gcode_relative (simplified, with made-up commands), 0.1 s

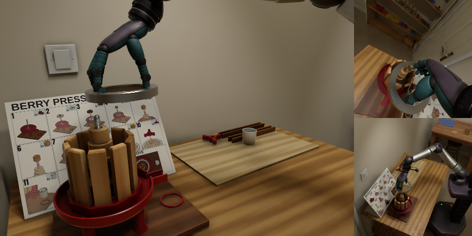R 610 217 317, -6 1 -100, 44 90 -2, 79, tips 12 -2 125, 22 98 125, 4 88 125, -14 95 123, -27 90 109. Base. Camera 187 526 402, 64 -71 -29, -75 -66 -3

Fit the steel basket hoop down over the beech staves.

G91 G1 X-0.1 Y14.1 Z-5.5 A-0.1 B0.2 C1.3 S96.0
